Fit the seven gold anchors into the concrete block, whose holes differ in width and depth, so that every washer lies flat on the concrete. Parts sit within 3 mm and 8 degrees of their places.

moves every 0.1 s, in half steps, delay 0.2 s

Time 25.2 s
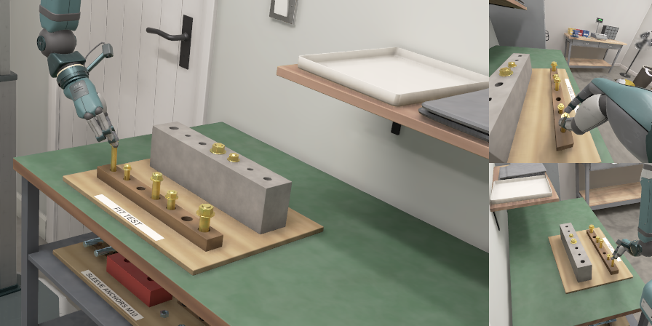C522 R447637609553584507514500401003t516532624i516556625m506543572e414507631

R500484500m500500497
R500468500m500500497
R500444500i500496499
R505424502m500500498
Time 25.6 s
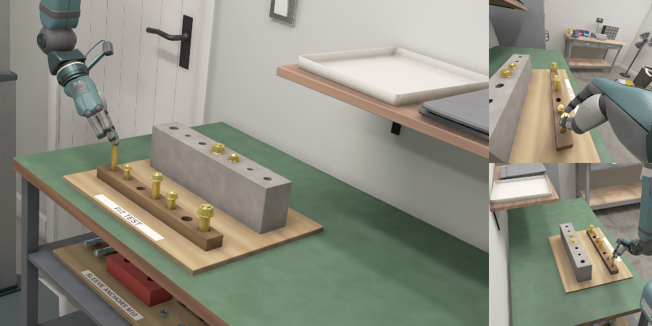C522 R447635609553584507514500401003t515532624i517557625m506544569e414506631

R524412509500494500500t501505498i501494498
R544414517501490502500t501507498i501493498m500501498
R566430526501484502500t501508498i501492498m500501498
R583448533500482500500t501509498m500500497
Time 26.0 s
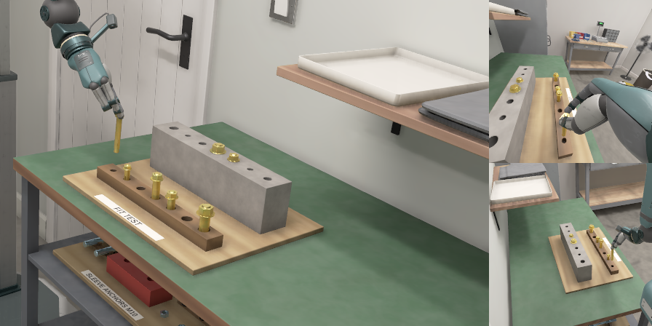C522 R450620610553584509517500401003t515532624i516556625m506544567e410491637

R595466537500480500500t501510497i501491497m500500497
R600480539500480500500
R596492539500482500500t501511497i502489496m500501499
R584500535502484499500
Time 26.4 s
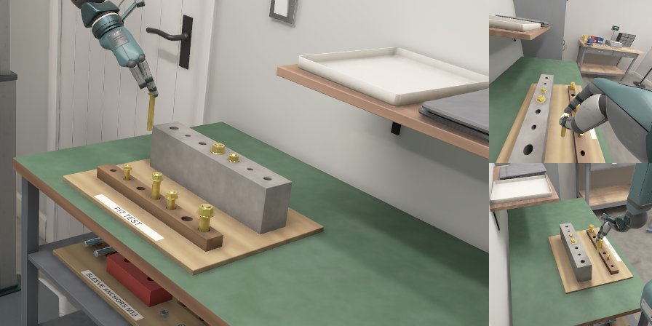C522 R467610617551585516530500404002t515533624i516556625m506544564e411482648

R560506526500490500500
R537512515499494498500
R515510507
hold
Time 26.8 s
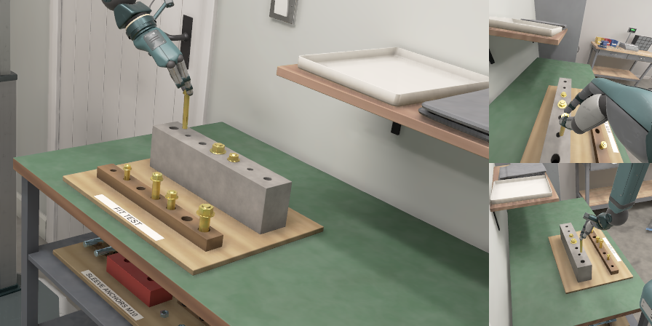C522 R482610623549585521539500408002t515533624i516556625m506545563e417484653

R501498502500500500500
hold
R500500500
hold
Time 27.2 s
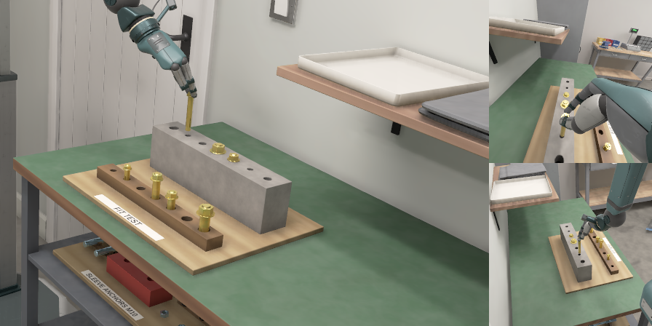C522 R484611623549584521540500408002t515533624i516556625m506545563e418486653

hold
hold
R501506502499500498500
R501512502497498499500
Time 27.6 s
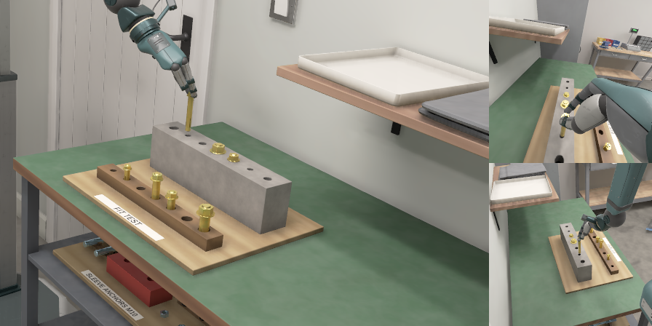C522 R484611623549584521540500408002t515533624i516556625m506545563e418486653

R501514502497498499500
R500512500
R500510500
R498510501
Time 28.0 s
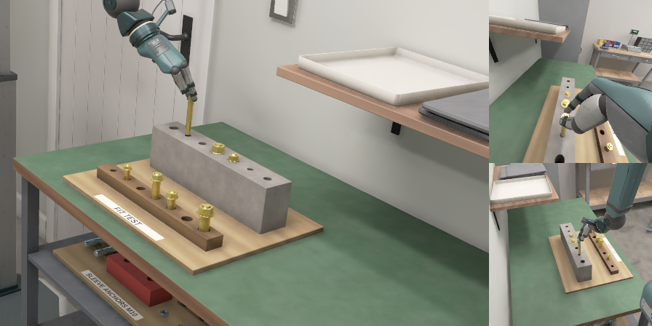C522 R484614624550584520540498408002t515533624i516556625m506545563e420488652

Rt502510497
hold
hold
R500508500t503517495i503484494
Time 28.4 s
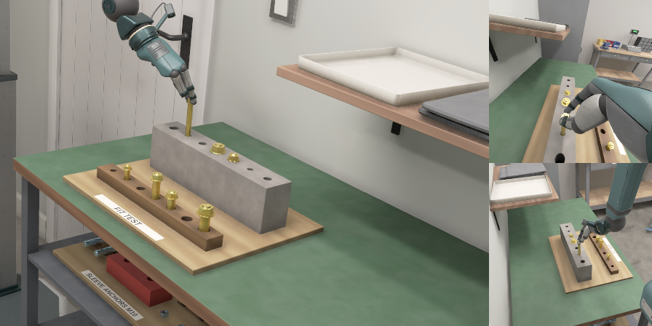C522 R484615624550584520540498408002t515533624i516556625m506545563e420489652

R500514500t504523491i504478490
R498522501t503523491
R498528501t503523491i503477490
R498534501
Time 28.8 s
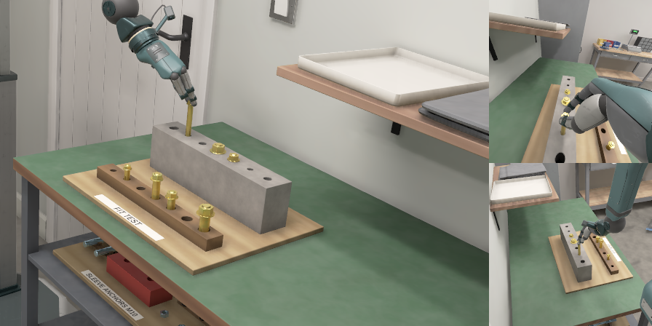C522 R484617624550584520540498408001t516534624i516555625m506545563e421491651

R500534500
R498534501
R498534501
R498534501
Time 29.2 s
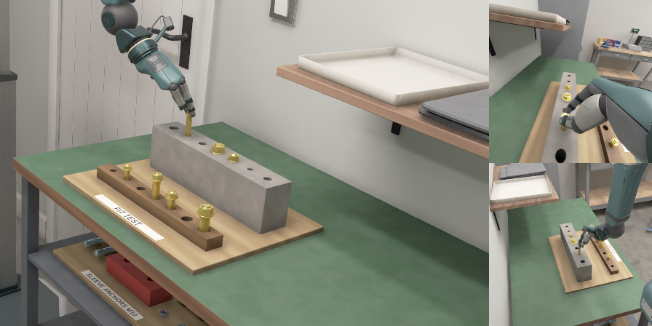C522 R484623624550584520540498408001t516534624i516555626m506545563e423495650

R498534501
R500532500
R499534503
R499534503
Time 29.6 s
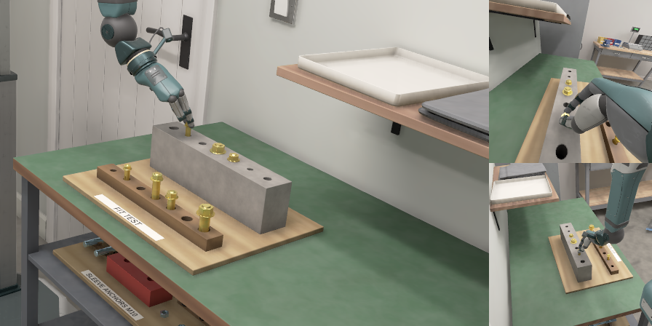C522 R484629624550584520540498408001t516534624i516555626m506545563e426500649

R498534501
R498528501
R498530501t501522492i504477489
R498532501
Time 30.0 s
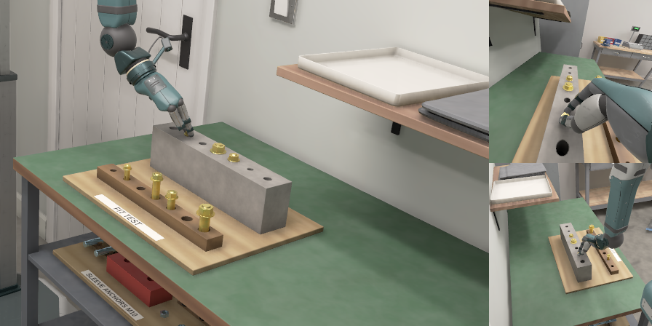C522 R484633624551584520540497408001t517535624i517556626m506545563e428506647

hold
hold
R498516501t500511496i502488495
R498504501t499500500i500499500
R498496501t500497500i500502500
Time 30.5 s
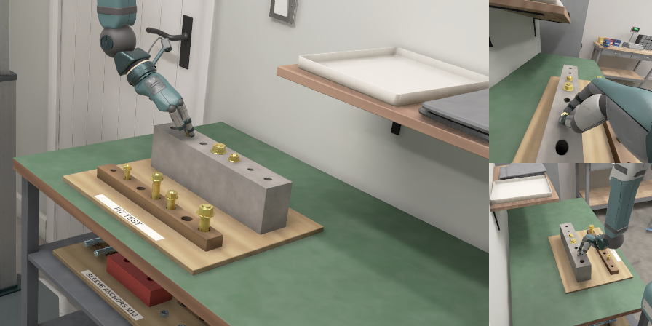C522 R484633624551584520540497408001t518535624i517556626m506545563e428506648

R498490501t500496500i499504500
R498486501
R500486500t500499500
R500490500t499502500i499503500m500498503
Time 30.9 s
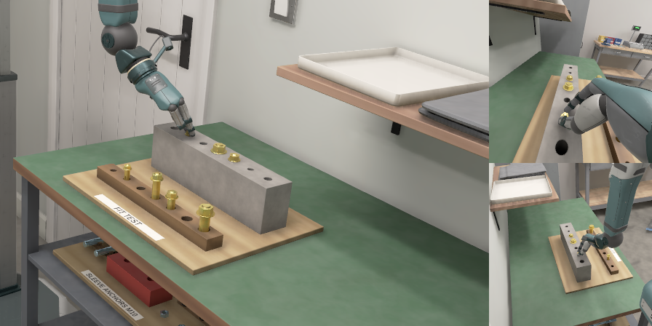C522 R484632624550584520540498409005t518532624i517559626m506545563e427504648

Rt498502501i499502500m500499503
Rm500499507
Rt498500500
Rt499506500i500494500m500500508
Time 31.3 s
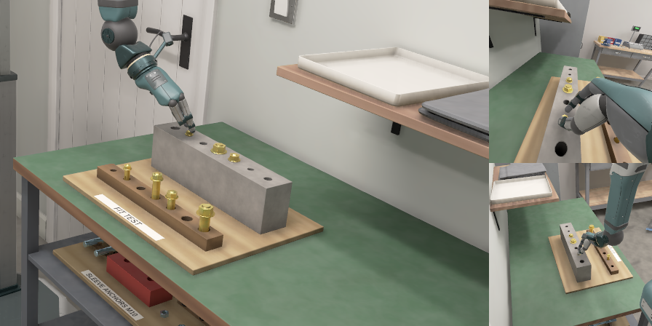C522 R484630624550584520540498409006t517532624i516561626m507544565e426502648

R500502500
R500504500i500493500
R500506500t500505500i501493500
R500508500t500505500
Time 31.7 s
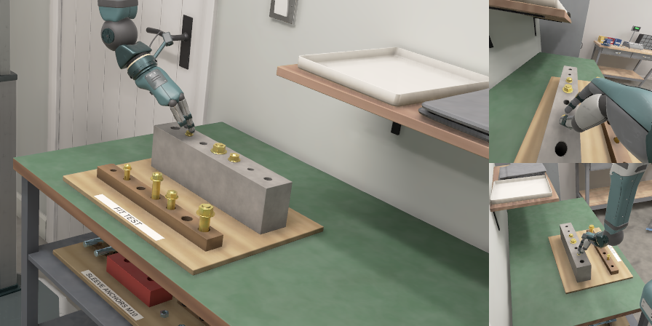C522 R484630624550584521540498409000t515536625i516558626m507544573e426502648

R500514500t500505499i501496499
R498522501t500507497i501491497m500500499
R497526499m500500497
R497532499t499507497
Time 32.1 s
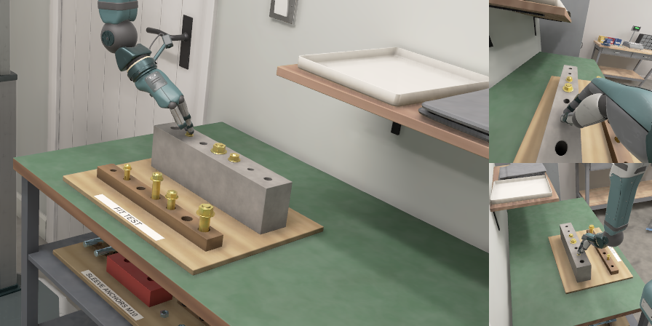C522 R484632624550584520540498409000t516540625i517553626m507544574e427504648

Rt499507498i501493498m500500497
hold
hold
hold
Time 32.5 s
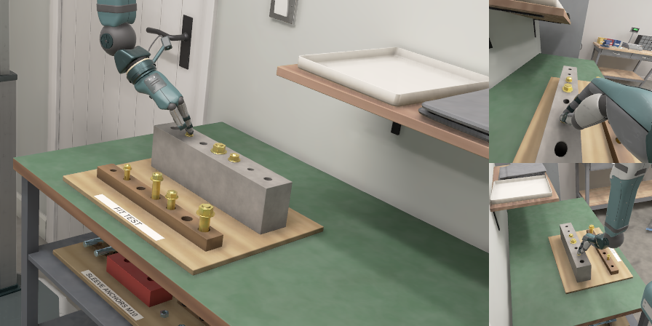C522 R484632623552583520540497408000t518540624i517550625m507544571e427505648

R499516503t498506498i501495498
R501504502t499502500i500498500
R501500502t500498500i500501500
R501494502t500496500i499503501
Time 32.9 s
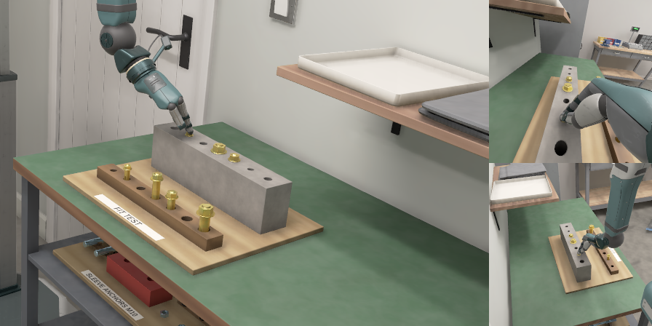C522 R484632624551584520540498408000t518540624i517550625m507544570e427505648

R499474496t501494500i500505500
R494456483501502502500t499483500i498519499m500500502
R484460448499508504500t498484500i499519499m500500503
R474476414498512507500t498489500
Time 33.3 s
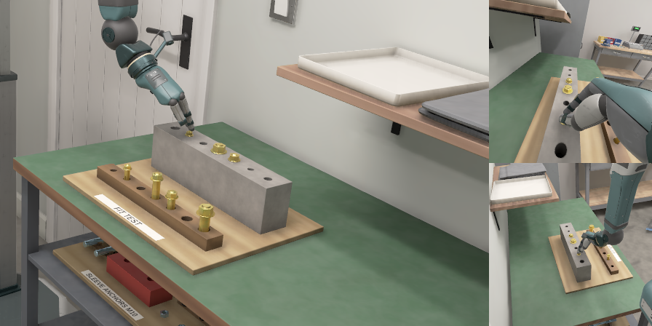C522 R484628623550584520540498408000t518536624i517554626m507544571e426502648

R471490391498512511500t498495500
R469496386496510514500m500500501
R469500386494508515500
R468508388494506515500
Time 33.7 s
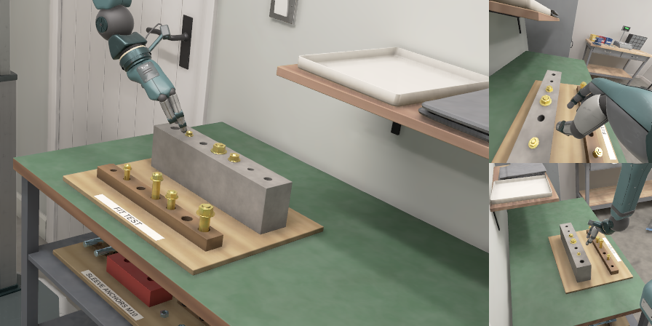C522 R479624605546588516533500406021t516522624i516572625m507544573e420497643

R472534406496504514500
R477558427498502511500
R486560458
R493544481
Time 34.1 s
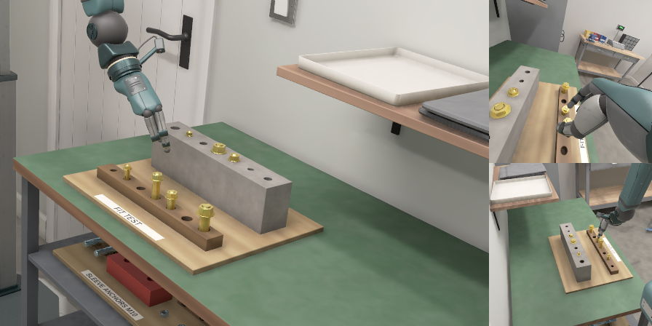C522 R473630583537592512529500404022t515521624i515572625m507544574e414504632

R496522493
R497508497
hold
R500502500500500500500
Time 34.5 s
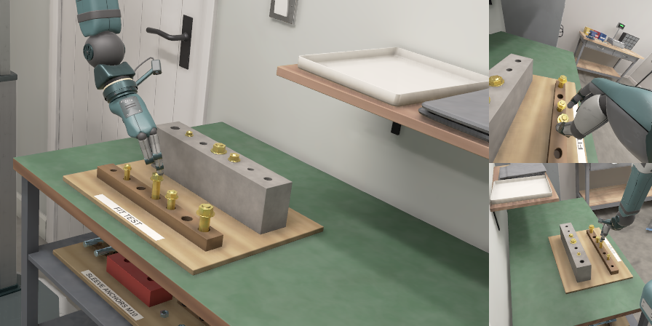C522 R472636581536593511529500404022t515521624i515572625m507544574e415509630

hold
hold
hold
R500508500t500506500i500496500
R502516499
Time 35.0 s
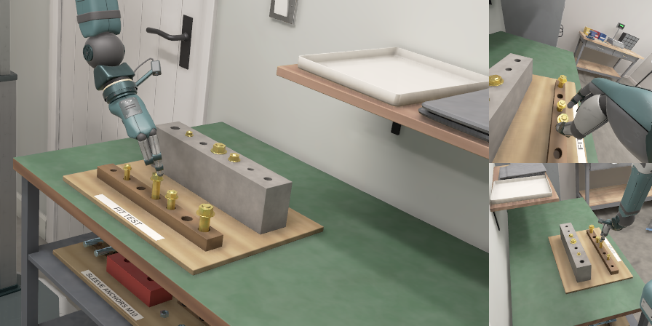C522 R472636581536593511529500404022t515521624i515572625m507544574e415510630

R502520499
R502516499t500505500i500496500
R500510500t500504500
R500504500t500504500i500496500
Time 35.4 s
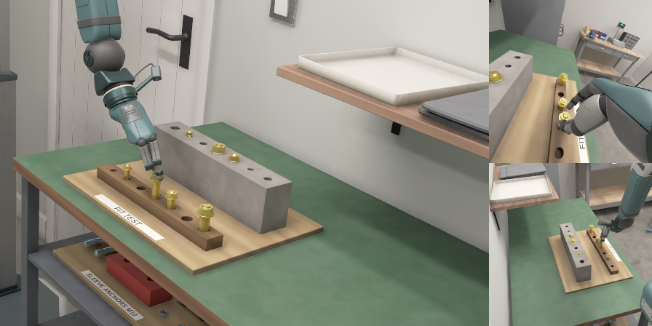C522 R472640581536593511529500404014t516527624i516569625m507544574e416512629

R500502500t500504500i500496500
Rt499504500
Rt499500500i500496500
Rt500506498i500495499
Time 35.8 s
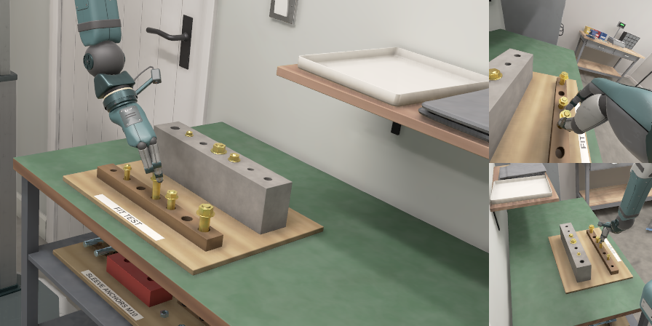C522 R472641581536593511529500404008t516531625i516565625m507544574e416513629

Rt502519493i503483494m500500497
Rt503531487i505473488
R500498500t503531486i505471486m500500497
R500494500t503531486i505471486m500500497
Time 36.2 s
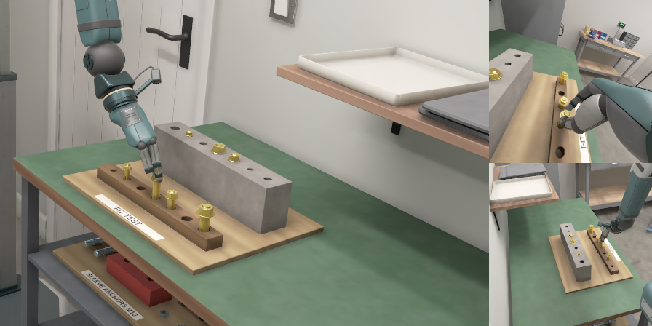C522 R472641581536593511529500404004t516534624i516562625m507544572e416514629

R500484500m500500497
R500468500m500500497
R502442499m500500497
R508420499
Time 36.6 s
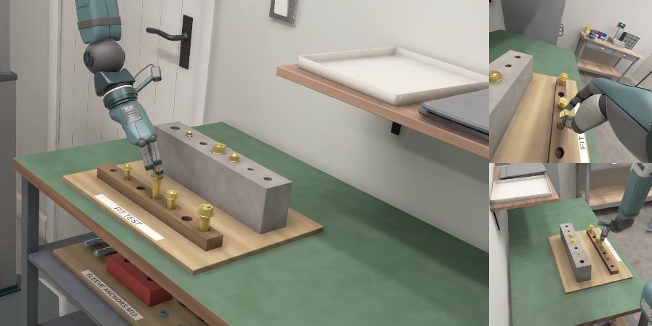C522 R472639581536593511529500404003t516535624i517562625m507544569e416512629

R529410498500496500500i504470486m500500497
R551414495500494500500
R578432492500492500500m500500497
R594452491500490500500
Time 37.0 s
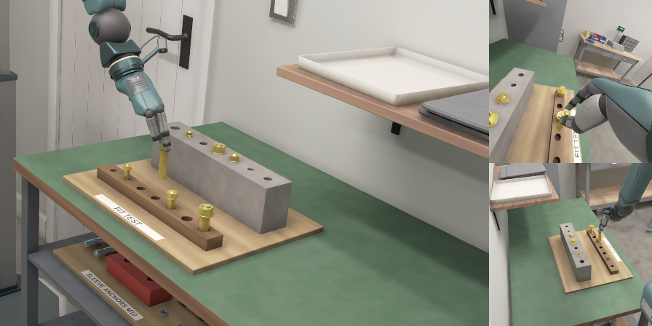C522 R476623581536593511531500405003t516535624i517562625m507544566e413501633

R604470489500488500500
R609482490500490500500
R607492491500490500500
R607496491500490500500
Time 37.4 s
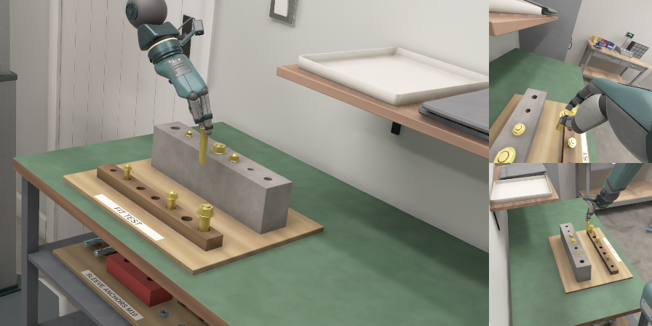C522 R495614578534593514538500407003t516535624i516562625m507544563e417501637

R600500491499492498500
R590502492499494498500
R566508494499496498500
R541512496499496498500
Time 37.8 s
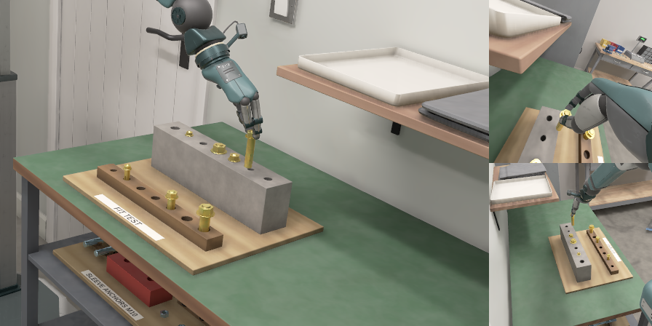C522 R517613577533593517543501410003t516535624i516562625m507544563e424515638

R518510498
hold
hold
hold
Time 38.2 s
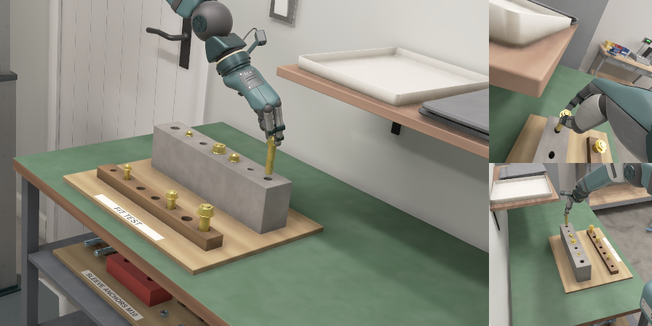C522 R525615576533593517545500411003t516535624i516562625m507544563e428528638

hold
R499506503497498499500
R499512504496496499500
R499516504496496499500
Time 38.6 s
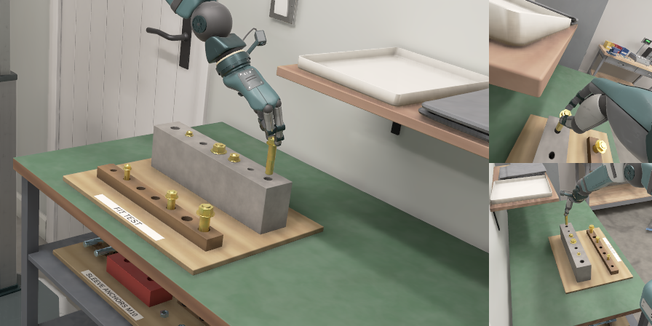C522 R525615576534593517546499411003t516535624i516562625m507544563e428528638

R499514503
R498512501
R500508500
R500506500
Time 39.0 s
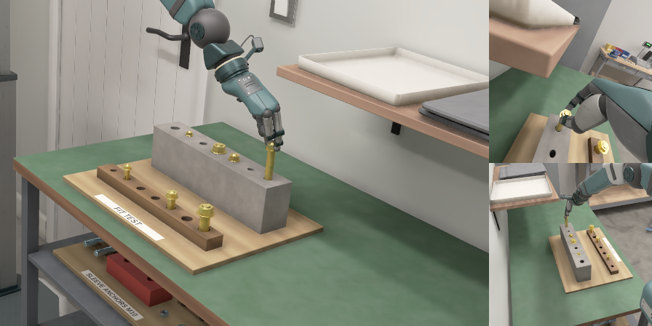C522 R525618577534593515547497412003t516535624i516562625m507544563e428529638

hold
hold
hold
R498514501
R498528501
